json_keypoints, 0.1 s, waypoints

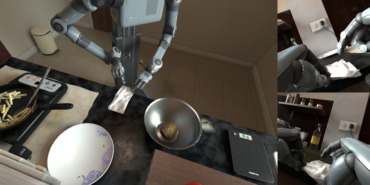R 301 -201 895, 75 3 -66, 59 -48 65, 42, tips 17 7 123, 27 86 125, 6 44 75, -13 41 67. L 370 -164 881, 18 -67 -71, -57 52 -64, 0, tips 15 -41 125, 24 -53 126, 6 -45 66, -13 -42 59. Camera 883 -445 1577, -53 33 -78, 45 89 7
{"right": {"points": [211.5, -204.6, 975.0, 282.9, -186.2, 875.4, 319.7, -215.7, 915.5], "thumb": [16.7, 6.5, 123.4], "index": [27.1, 85.8, 125.0], "middle": [5.6, 44.0, 74.9], "ring": [-13.1, 40.5, 67.0]}, "left": {"points": [348.0, -82.7, 966.4, 364.5, -158.5, 874.2, 375.8, -168.9, 887.0], "thumb": [14.6, -40.6, 124.5], "index": [24.0, -53.3, 125.7], "middle": [5.6, -44.7, 65.8], "ring": [-13.4, -41.7, 58.9]}}

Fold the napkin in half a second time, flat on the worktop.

{"right": {"points": [211.7, -204.5, 973.5, 282.2, -185.1, 873.4, 319.5, -215.1, 913.2], "thumb": [16.8, 6.9, 123.5], "index": [27.3, 86.0, 124.9], "middle": [5.6, 43.2, 74.2], "ring": [-13.3, 41.0, 66.7]}, "left": {"points": [348.0, -82.8, 966.3, 364.5, -158.6, 874.1, 375.8, -169.0, 886.9], "thumb": [17.3, -50.9, 121.1], "index": [23.1, -43.1, 122.0], "middle": [5.6, -44.7, 65.7], "ring": [-13.2, -41.5, 59.4]}}
